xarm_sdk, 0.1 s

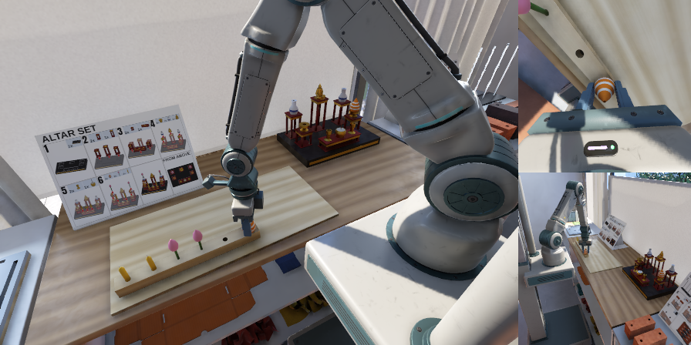R 354 274 58, 0 0 -100, 87 -49 0, 37. Base. Camera -99 413 587, 74 -30 -60, -41 -91 -6
arm.set_servo_cartesian([353.7, 274.5, 57.7, -180.0, 0.2, 60.6])
arm.set_gripper_position(286)
base.move(0.0, 0.0, 0.0)

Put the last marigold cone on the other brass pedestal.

arm.set_servo_cartesian([354.1, 273.7, 65.6, -180.0, 0.2, 60.6])
arm.set_gripper_position(276)
